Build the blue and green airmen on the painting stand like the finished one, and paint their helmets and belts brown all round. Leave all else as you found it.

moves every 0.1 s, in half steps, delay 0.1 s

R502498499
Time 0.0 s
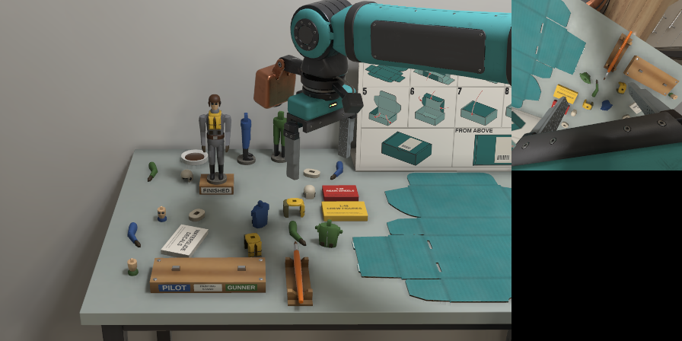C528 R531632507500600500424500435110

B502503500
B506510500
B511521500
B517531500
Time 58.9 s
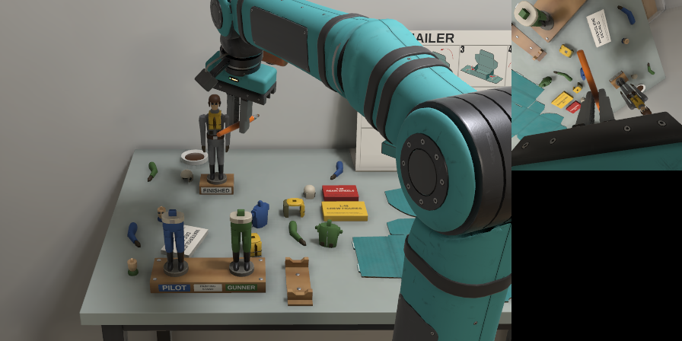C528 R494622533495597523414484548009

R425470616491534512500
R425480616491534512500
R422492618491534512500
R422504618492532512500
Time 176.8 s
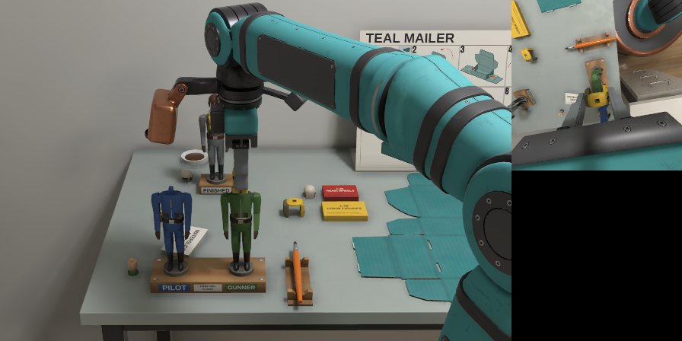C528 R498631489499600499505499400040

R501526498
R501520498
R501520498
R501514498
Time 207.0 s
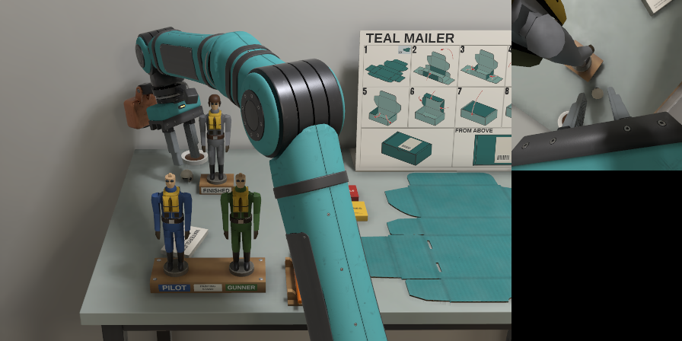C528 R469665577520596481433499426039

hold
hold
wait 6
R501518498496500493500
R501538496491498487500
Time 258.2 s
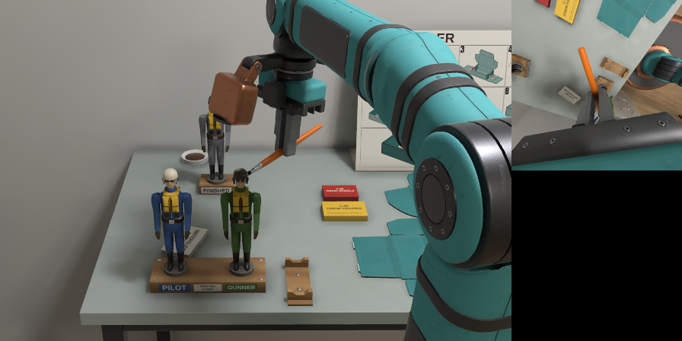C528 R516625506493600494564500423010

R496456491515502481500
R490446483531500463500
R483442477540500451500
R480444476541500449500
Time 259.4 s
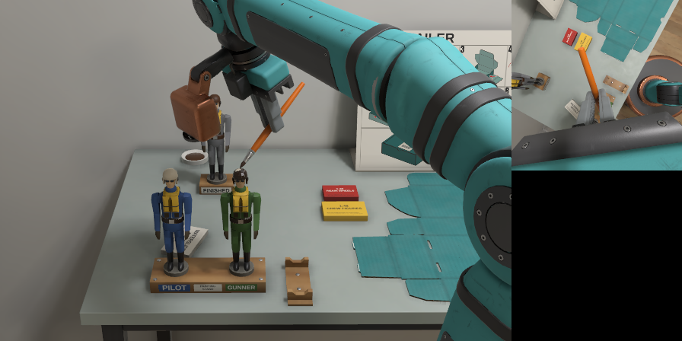C528 R511611500528593522563500422010

R502504484
R509500488
R512498493
R515498498
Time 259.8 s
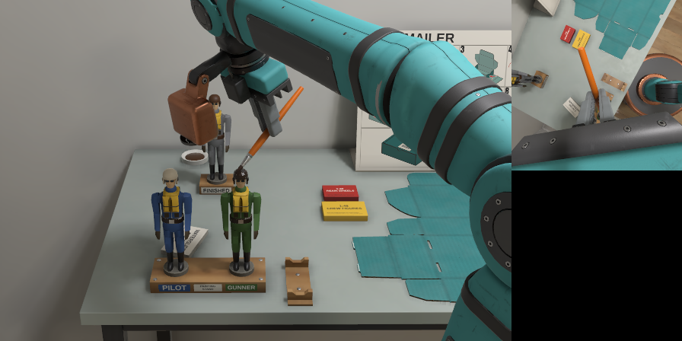C528 R511612498527594522563500422010

R512498503
R508498508
R503498511
R501500513
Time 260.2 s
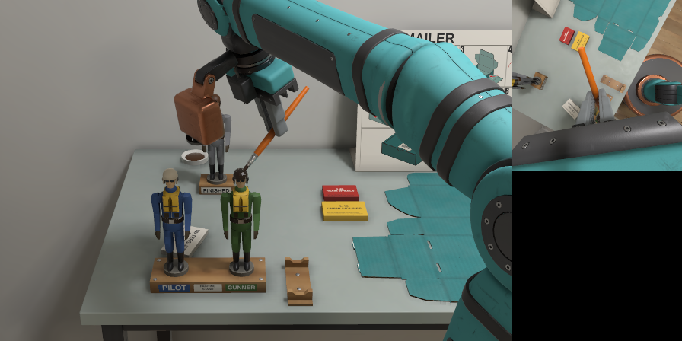C528 R513612499527594521563499422010

R497500510
R492500506
R490498499
R491498494
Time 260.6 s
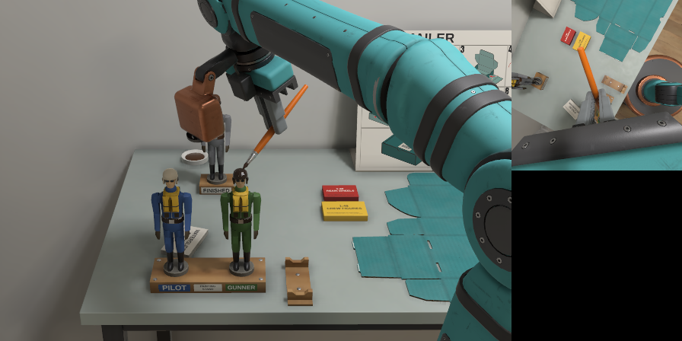C528 R512612500528594521564498423010

R496498491
R503498488
R505490491
R504480495
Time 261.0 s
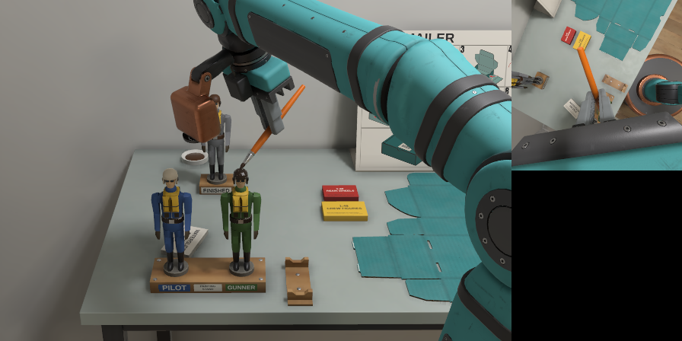C528 R512612499527594522563499422010

R501480496
hold
hold
hold
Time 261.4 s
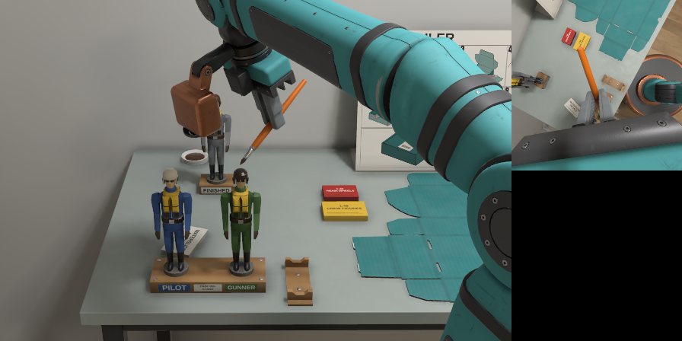C528 R512609499527594522563499422010

hold
R500466506499502502500
R497436520499504502500
R487420555501508504500
R477432591500514506500
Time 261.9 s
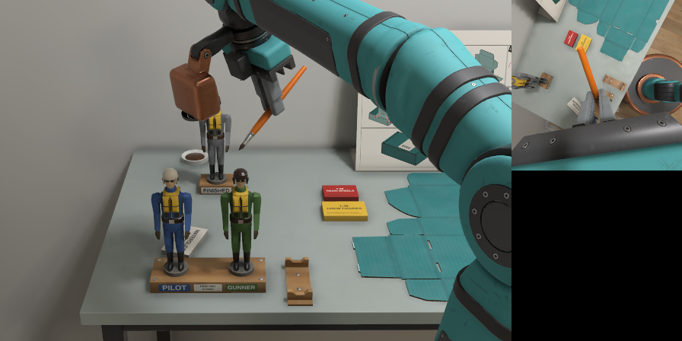C528 R511600503526594521561500421010

R471456623500518508500
R470480635500520508500
R469502637502522507500
R469516637502524507500
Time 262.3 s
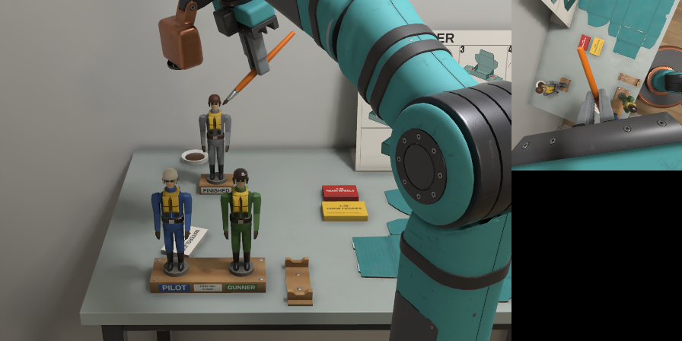C528 R505595527524596517551503414010

R469530637502524507500
R467536636503524505500
R470546633503524505500
R470552626503526503500
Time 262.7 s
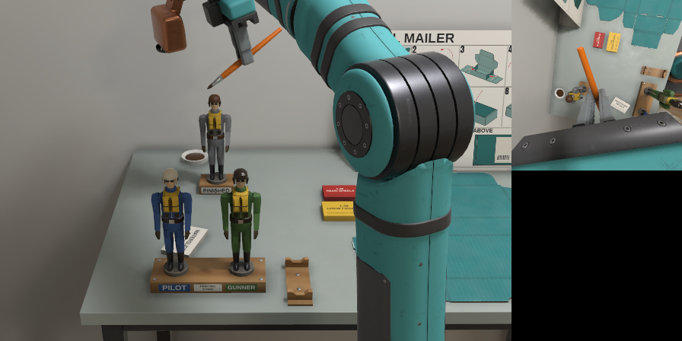C528 R499602552523596514536505407010

R471564621505526504500
R472570617505526504500
R474580611505524504500
R475588607504524501500
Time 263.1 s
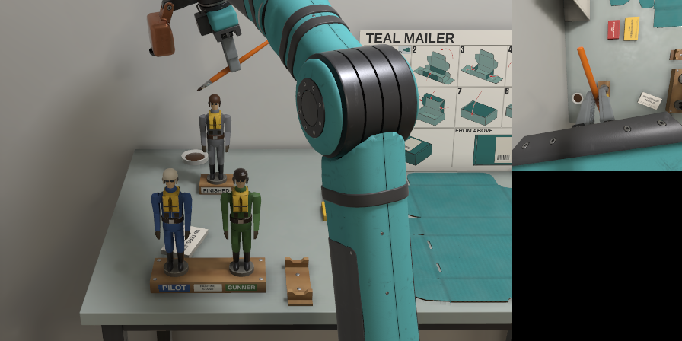C528 R493615575523597512519508402010

R476598595506524500500
R478606587506522500500
R482614574506520500500
R485622562506520500500
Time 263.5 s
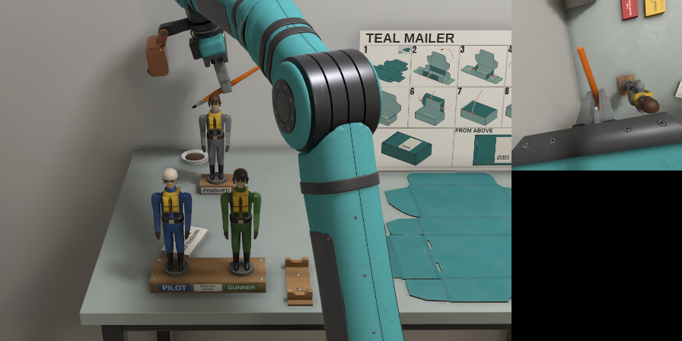C528 R489635593525596511504510401010

R490626543507518498500
R494620529505514497500
R496598514504508499500
R497572503502504499500
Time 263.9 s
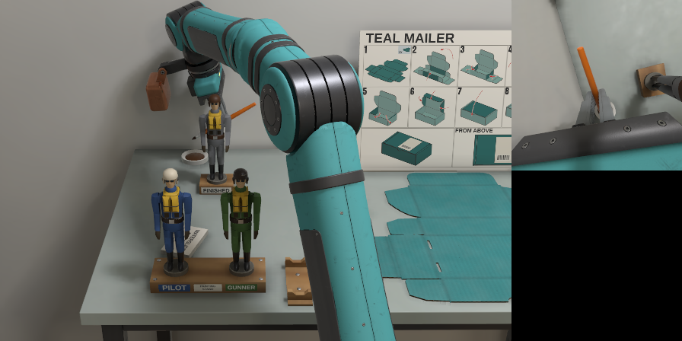C528 R488658600527596511495513401010

R501544496502502501500
R501524496
R501510498
hold
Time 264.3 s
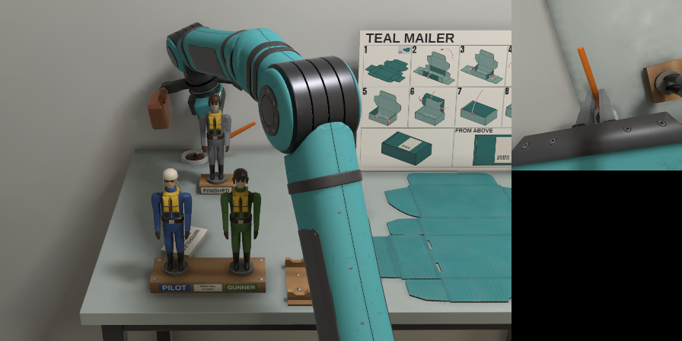C528 R488665600527596512494514401010

hold
R497472497499498498500
R497440495496492499500
R495400486492478500500
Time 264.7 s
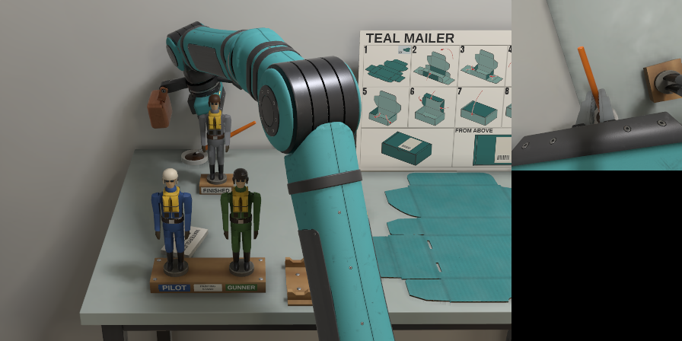C528 R487661600527596511496513401010

R494380476487462503500
R488372459482448504500
R481376441480442505500
R474386420480436505500
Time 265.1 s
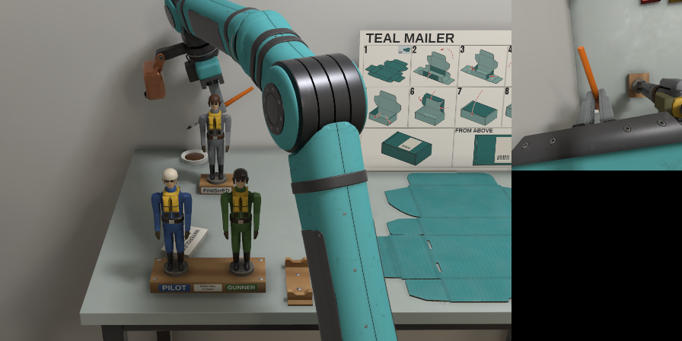C528 R485639593522597509525503403010

R468402404478432504500
R463418391478428504500
R461434384478424506500
R459448375479422509500
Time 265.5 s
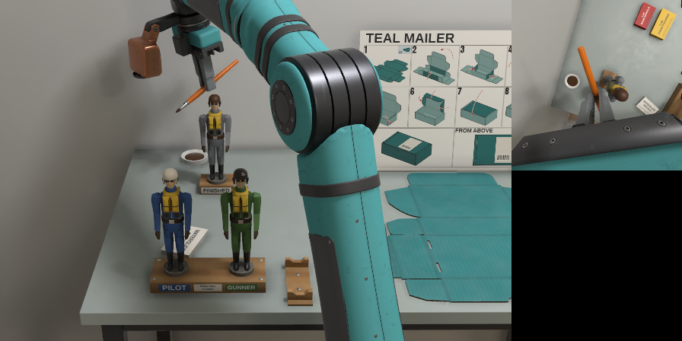C528 R479623574516599505566493425010

R459460369481422509500
R458472366483422510500
R456482366483422510500
R456490364485424508500
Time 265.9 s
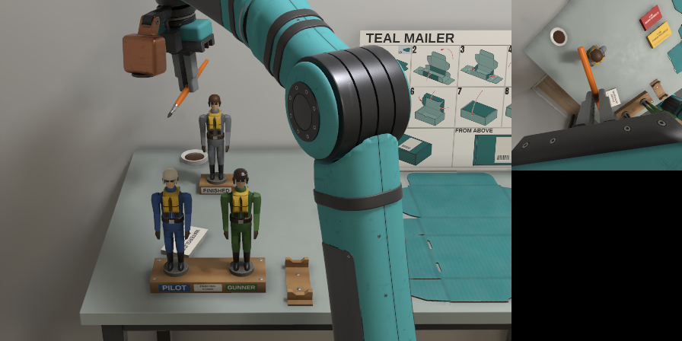C528 R471617550509600500595492469010

R456496364487426509500
R456504364489430509500
R457512368489436509500
R461518377492446508500
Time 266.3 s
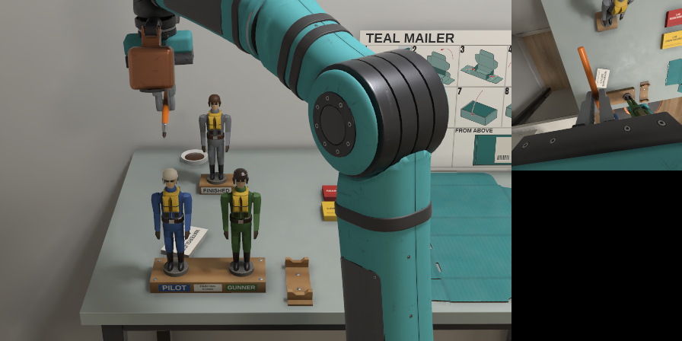C528 R463617525504600496599497515010

R465524391492454506500
R474526418495468503500
R484524446498478501500
R493514473
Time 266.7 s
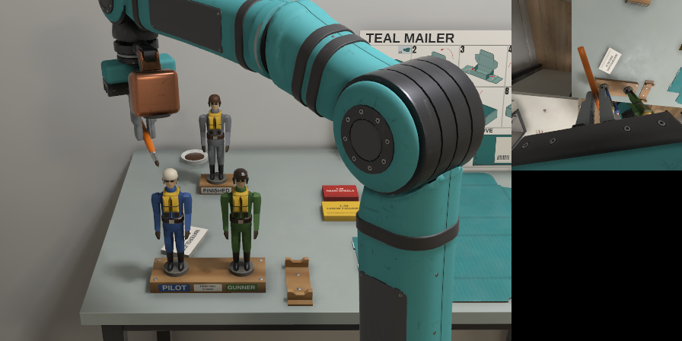C528 R458622509503600493593500538010

hold
hold
hold
R502498499
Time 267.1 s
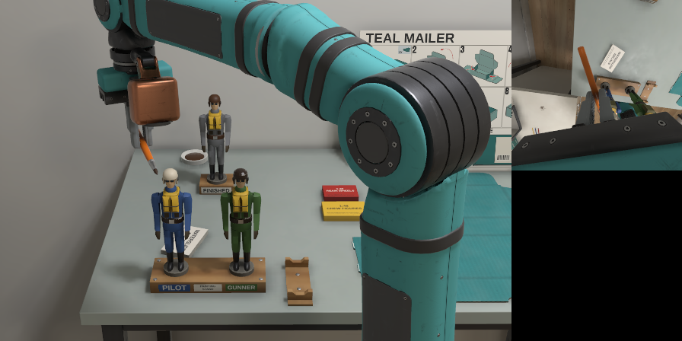C528 R458623508503600493592500539010

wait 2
R509498496501496502500
R517500498501498502500
R537498508502528501500
R555498519502564501500
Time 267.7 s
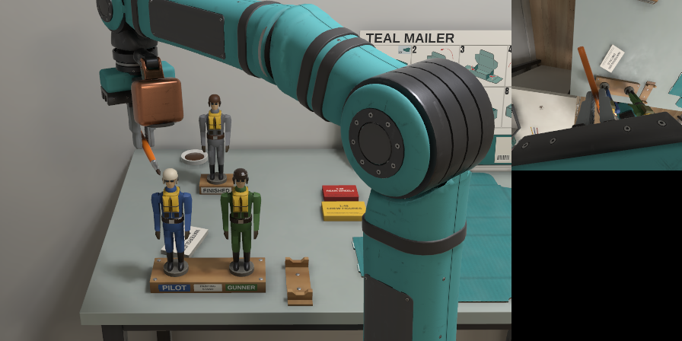C528 R460623508502600494592501539010

R569498519501588498500
R578496511501596498500
R577498498501596498500
R578498486501596498500
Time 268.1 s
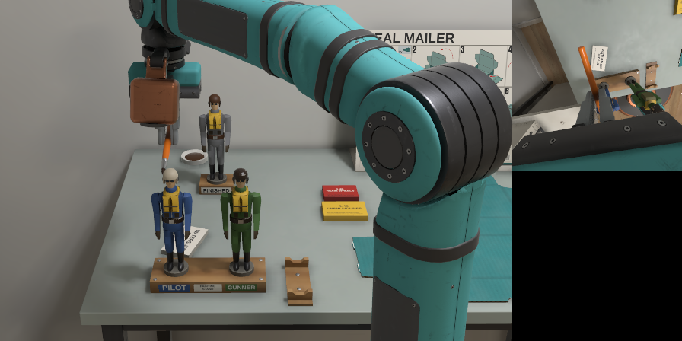C528 R472623511498600493599501484010

R574496472502596499500
R569494461503596497500
R561494450504594495500
R553490442505594491500
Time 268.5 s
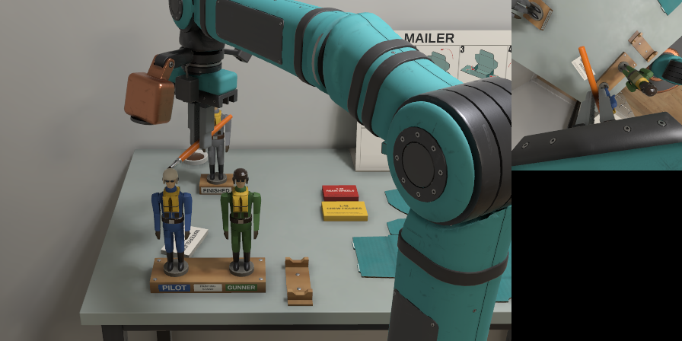C528 R485623506496600497570501428010

R543490433503596488500
R532490428503596488500
R520494425500596494500
R510496424498594499500
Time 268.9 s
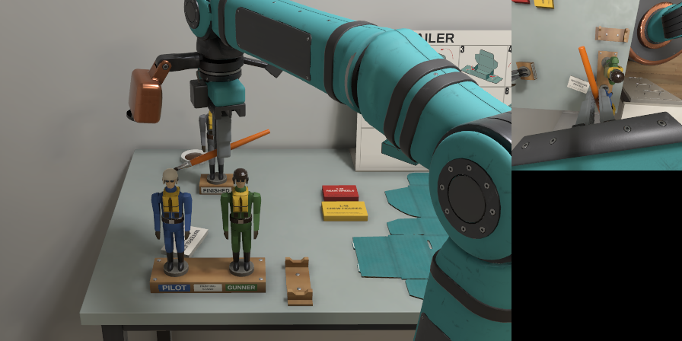C528 R492622495501600501514501401010

R500502423498594506500
R486504424502596509500
R474504427504596509500
R463504430504596507500
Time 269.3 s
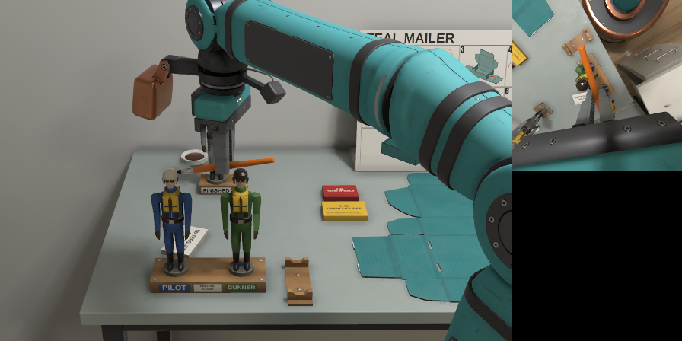C528 R491622481498600502452501412010

R455502438503594505500
R445500444501596504500
R438498454499594502500
R431498465499596502500
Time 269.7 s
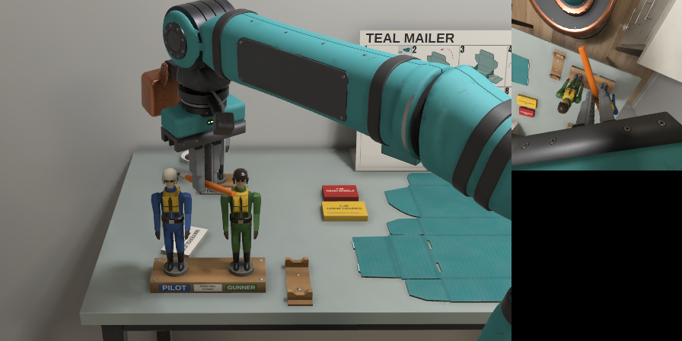C528 R483623470498600505410500457010

R427498478499596502500
R426498490499596502500
R427500503499594502500
R428500514499594502500
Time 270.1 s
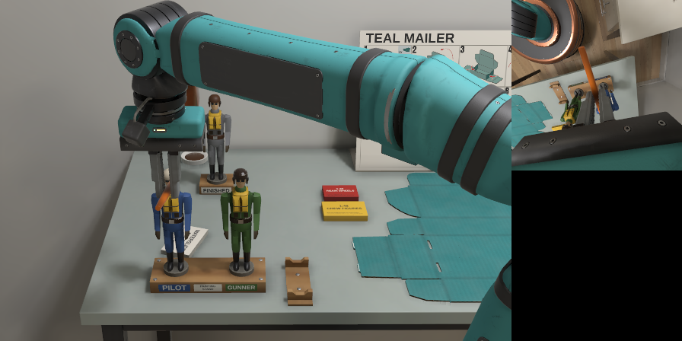C528 R469623466502600506402500519010

R429498526498596501500
R432498537498596501500
R437500547499596502500
R447500556499594502500
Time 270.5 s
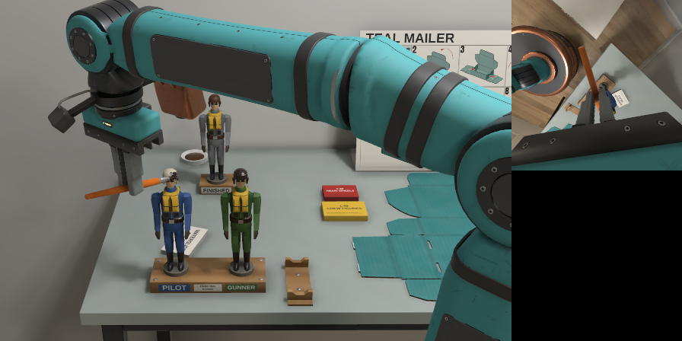C528 R456623472505600503432501574010

R459498566501594502500
R472498573500596500500
R485498579500596500500
R496498582500596500500
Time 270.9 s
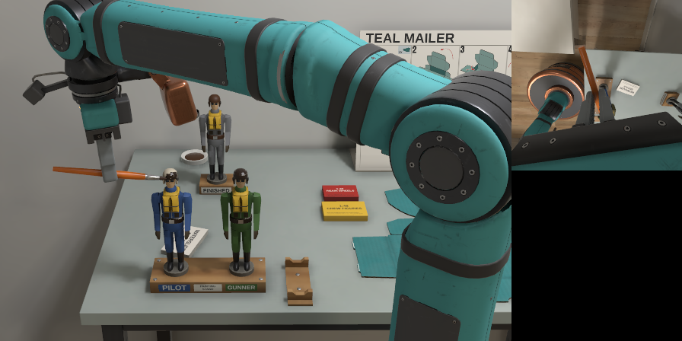C528 R448623484506600500489501599010

R511498582502594501500
R522498579502588499500
R519496559502560499500
R510492538
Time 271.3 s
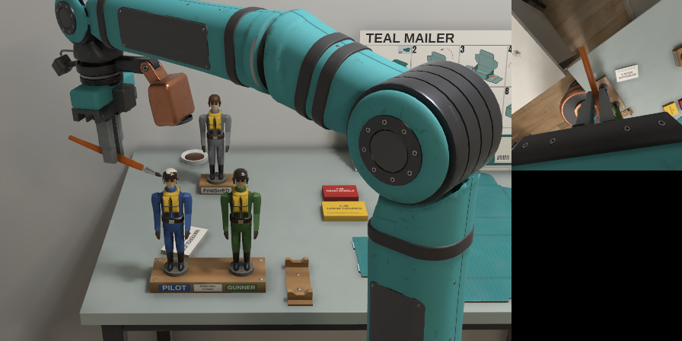C528 R449623498505600496548501588010

R510490517
R515490506
R520492503
R522494504
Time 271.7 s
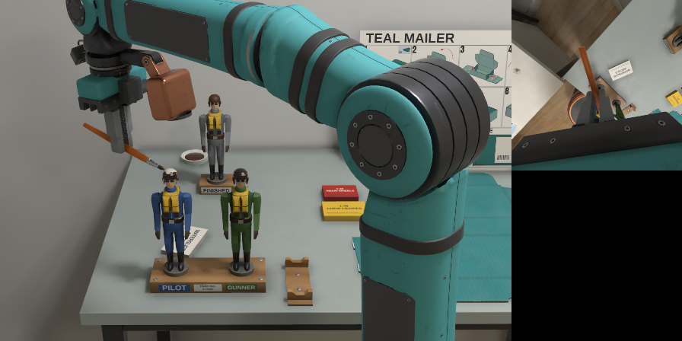C528 R451621502505600497552500585010

R516496502
hold
hold
hold
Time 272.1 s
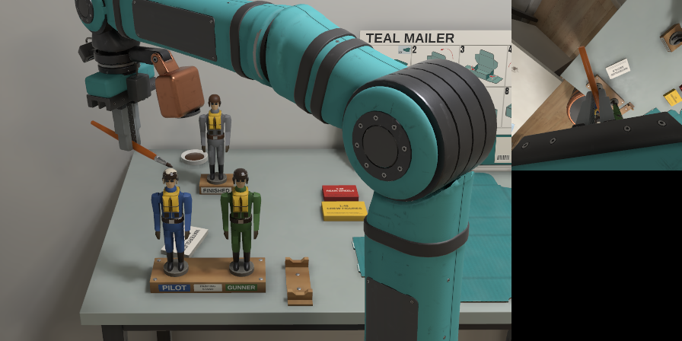C528 R454621503505600497552500585010

R501500496
R499502489500494500500
R485502471500466500500
R476498450499432502500
R473498432499410502500
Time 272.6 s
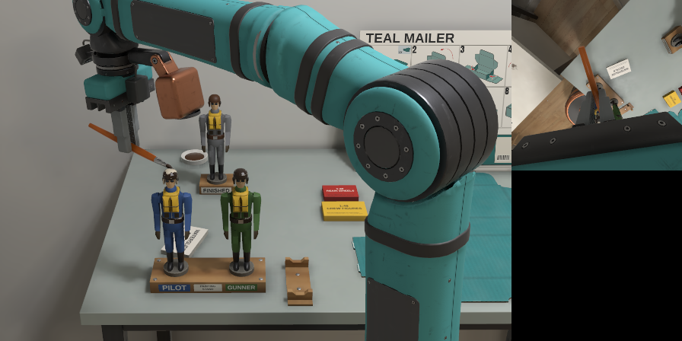C528 R452622500506600497540500592010

R481498426499406502500
R494498424499404502500
R506500425499404502500
R518498426499404502500
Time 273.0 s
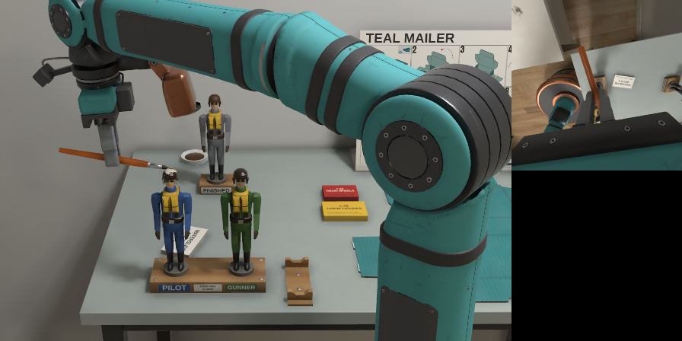C528 R449622487506600501479500598010

R529498431499406502500
R539500434499406502500
R549498441498404501500
R558498447498404501500
